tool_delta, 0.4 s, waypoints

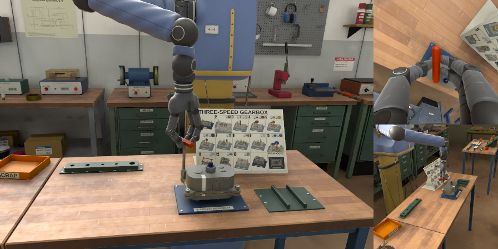R 0 355 911, 3 100 4, 81 -5 58, 12, tips 0 -17 176, 15 17 178, -15 18 177. Base. Camera 552, 1 31 95, 100 -2 0

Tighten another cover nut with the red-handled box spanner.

R500500500498496589488t500525488i500483493m500477490 B500500500
